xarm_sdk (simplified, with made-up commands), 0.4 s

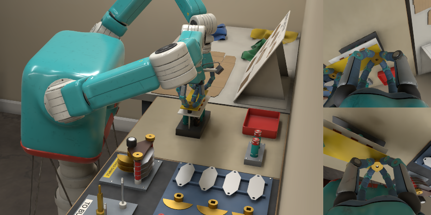R 389 -41 917, 0 -1 -100, -53 -85 1, 20, tips 0 -17 122, 17 0 123, 0 16 123, -16 0 122. L 418 92 917, 0 1 -100, -12 99 1, 19, tips 0 16 122, 16 0 123, 0 -17 122, -16 0 123. Base. Camera 401 -1384 1536, -7 90 -43, 100 8 1
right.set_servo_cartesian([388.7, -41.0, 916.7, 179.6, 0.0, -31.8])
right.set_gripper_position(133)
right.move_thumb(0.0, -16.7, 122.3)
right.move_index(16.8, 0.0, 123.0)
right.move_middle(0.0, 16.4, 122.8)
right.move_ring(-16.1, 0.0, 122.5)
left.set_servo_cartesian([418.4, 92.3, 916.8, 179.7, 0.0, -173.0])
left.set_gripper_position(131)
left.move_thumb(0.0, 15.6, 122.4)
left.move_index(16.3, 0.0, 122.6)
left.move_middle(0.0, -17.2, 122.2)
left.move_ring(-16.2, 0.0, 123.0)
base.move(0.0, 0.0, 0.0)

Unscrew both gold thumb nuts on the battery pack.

right.set_servo_cartesian([389.5, -40.9, 917.5, 179.5, -0.1, -29.3])
right.set_gripper_position(183)
right.move_thumb(0.0, -21.2, 122.5)
right.move_index(21.3, 0.0, 123.6)
right.move_middle(0.0, 20.5, 123.3)
right.move_ring(-20.5, 0.0, 122.9)
left.set_servo_cartesian([419.0, 92.2, 916.6, 179.8, -0.1, -170.4])
left.set_gripper_position(180)
left.move_thumb(0.0, 20.0, 122.3)
left.move_index(20.0, 0.0, 122.8)
left.move_middle(0.0, -21.4, 122.5)
left.move_ring(-20.6, 0.0, 123.0)
base.move(-0.1, 0.0, 0.0)
